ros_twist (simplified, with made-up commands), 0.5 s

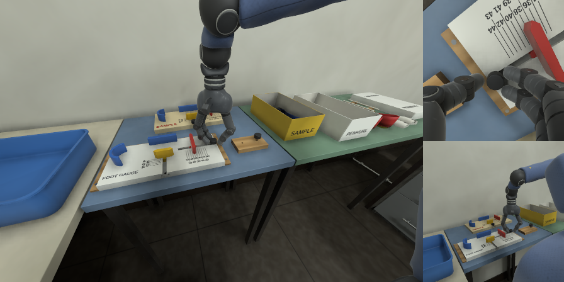R 553 -69 44, 0 0 -100, 48 87 0, 25, tips 0 -25 177, 15 23 178, -15 23 178. Base. Camera 141 -13 335, 80 -9 -59, -11 -99 0

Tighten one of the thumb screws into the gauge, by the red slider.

twist: {linear: {x: 0.005, y: -0.001, z: 0.002}, angular: {x: 0.01, y: 0.00, z: 1.78}}
gripper: {position: 0.025}
thumb: {thumb_x: 0.000, thumb_y: 0.000, thumb_z: 0.000}
index: {index_x: 0.000, index_y: 0.000, index_z: 0.000}
middle: {middle_x: 0.000, middle_y: 0.000, middle_z: 0.000}
cmd_vel: {linear: {x: 0.000, y: 0.000}, angular: {z: 0.000}}
